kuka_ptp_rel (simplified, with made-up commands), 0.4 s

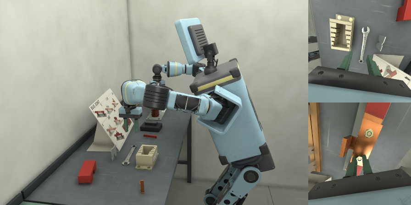R joints 124 68 -99 82 94 -91 71, 511 -502 135, 1 1 -100, -84 -54 -2, 17. L joints 141 45 -116 107 -72 80 144, 474 233 162, 0 0 -100, 100 -3 0, 43. Torso joints 446. Base. Camera 12 1521 724, 24 -93 -29, -97 -24 -4

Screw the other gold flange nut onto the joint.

R: PTP_REL {A1 1.79, A2 -0.05, A3 -1.19, A4 0.14, A5 0.39, A6 -0.29, A7 50.13}
R: GRIP(14.5)
L: PTP_REL {A1 0.77, A2 0.14, A3 0.34, A4 0.14, A5 0.28, A6 0.49, A7 0.08}
SET_torso({t1 -3.4})
